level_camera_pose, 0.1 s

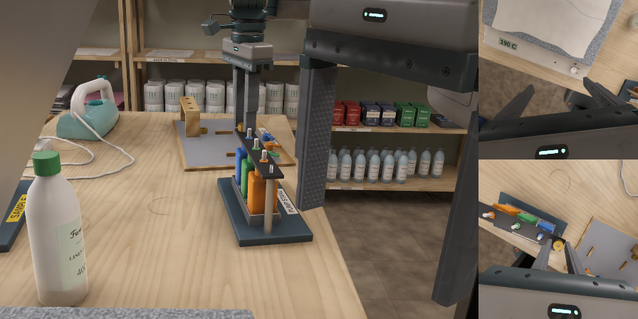R 19 276 915, 0 100 0, -45 0 89, 34. L 101 169 297, 0 100 0, -51 0 86, 128. Base. Camera 1278, 1 36 93, 100 -3 0
R505569479500600500455500589034 L525542324500600500449500586128 B500500500

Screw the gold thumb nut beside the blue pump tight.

R505569479500600500412500547034
